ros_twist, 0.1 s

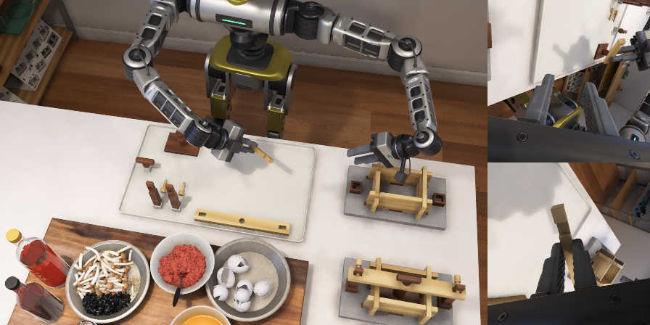R 423 145 138, -40 60 -69, -72 26 64, 11. L 399 448 180, 9 -81 -58, 6 -58 81, 34. Base. Camera 1197 418 1432, -48 -19 -86, -30 95 -4

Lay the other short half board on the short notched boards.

right_twist: {linear: {x: -0.039, y: 0.076, z: 0.050}, angular: {x: 0.37, y: 0.48, z: -0.45}}
right_gripper: {position: 0.000}
left_twist: {linear: {x: 0.004, y: -0.151, z: 0.025}, angular: {x: -0.70, y: -0.08, z: -0.01}}
left_gripper: {position: 0.034}
cmd_vel: {linear: {x: 0.000, y: 0.000}, angular: {z: 0.00}}
